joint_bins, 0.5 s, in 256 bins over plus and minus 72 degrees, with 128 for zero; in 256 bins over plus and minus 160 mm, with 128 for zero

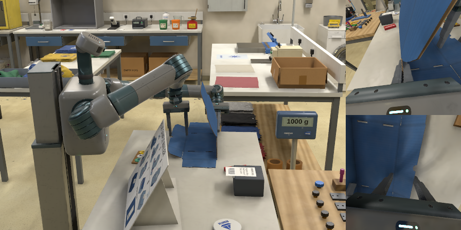R joints 116 -16 -113 90 -66 63 16, 467 211 831, 7 -2 -100, -98 17 -7, 72. L joints 71 47 -70 68 133 -83 -86, 669 241 832, -14 -83 -53, -98 17 -2, 3. Torso joints 555. Base. Camera 308 -1780 1617, 6 94 -33, 100 -7 -2

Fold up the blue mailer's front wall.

133 130 128 125 125 130 125 135 128 128 128 128 128 128 128 0 128 128 128 128
